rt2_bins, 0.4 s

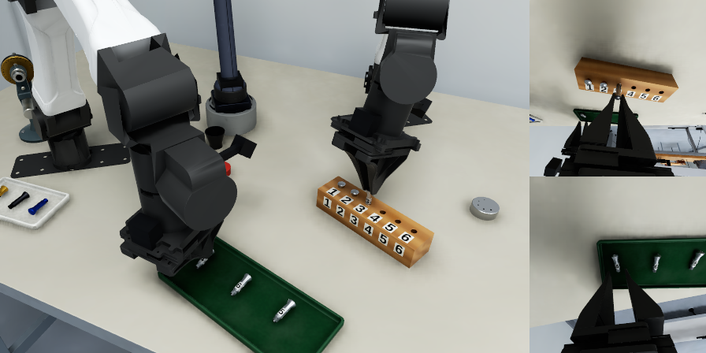R 363 -108 40, 0 0 -100, 69 73 0, 24. L 330 146 69, 16 -31 -94, 89 46 0, 11. Camera 787 -128 477, -77 19 -61, 24 97 1

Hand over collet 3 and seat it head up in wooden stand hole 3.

0 127 128 120 128 127 128 175 128 128 122 128 128 128 253
